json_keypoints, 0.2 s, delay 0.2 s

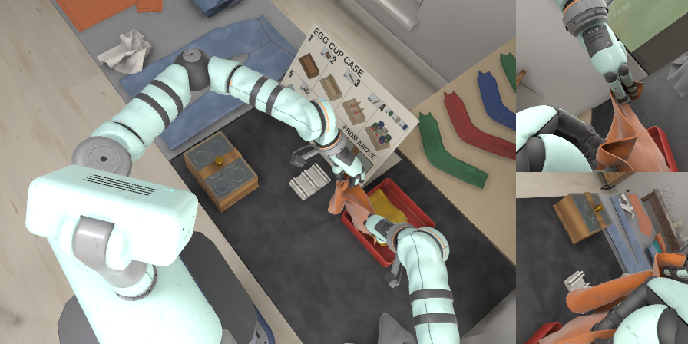R 490 -126 244, 26 -1 -97, -9 99 -4, 0, tips 11 34 106, 17 40 105, 3 42 106. L 491 7 297, 1 -3 -100, -47 88 -4, 0, tips 13 -37 102, 19 -49 105, 4 -50 105. Base. Camera 87 -229 1228, 24 36 -90, 82 -57 0
{"right": {"points": [459.0, -124.2, 360.3, 490.6, -135.9, 244.7, 488.7, -116.0, 243.9], "thumb": [10.9, 33.6, 105.7], "index": [16.6, 40.0, 104.7], "middle": [3.3, 41.7, 106.2]}, "left": {"points": [489.4, 11.5, 416.7, 486.3, 16.5, 296.4, 495.9, -1.6, 297.1], "thumb": [13.2, -36.6, 102.5], "index": [18.5, -48.8, 104.5], "middle": [3.7, -50.5, 104.7]}, "base": [0.0, 0.0, 0.000]}

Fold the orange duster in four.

{"right": {"points": [476.7, -137.3, 381.1, 495.6, -146.1, 262.5, 492.0, -126.2, 262.2], "thumb": [15.0, 56.5, 96.8], "index": [16.3, 27.4, 99.3], "middle": [4.0, 33.8, 102.0]}, "left": {"points": [491.6, 6.1, 412.5, 488.8, 11.4, 292.3, 497.6, -6.5, 292.9], "thumb": [14.0, -47.3, 98.1], "index": [17.1, -40.8, 101.0], "middle": [4.1, -46.9, 103.4]}, "base": [0.0, 0.2, 0.000]}
